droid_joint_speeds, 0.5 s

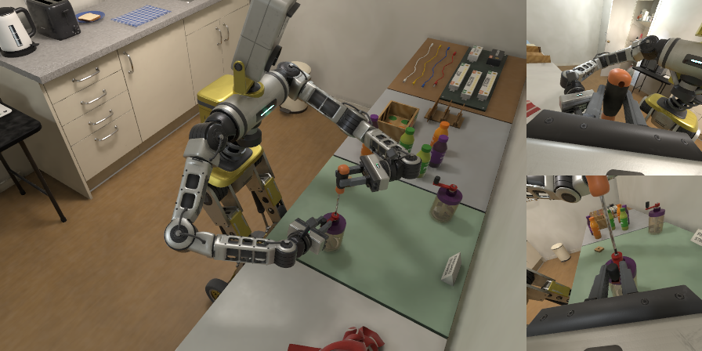R joints 26 57 -40 100 -45 55 -84, 420 -139 161, 10 96 -24, 99 -11 0, 20. L joints 71 0 -55 43 -40 102 -83, 431 -84 315, -72 -69 -6, -69 72 0, 33. Torso joints 395. Base. Camera 701 -888 1079, -41 61 -68, 83 56 0

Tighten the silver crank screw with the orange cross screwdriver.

[0.00, 0.00, 0.00, 0.00, 0.00, 0.00, 0.00, 0.82, 0.10, -0.15, -0.02, -0.31, 0.00, 0.22, -0.11, 1.00, 0.000, 0.000, 0.000, 0.000]
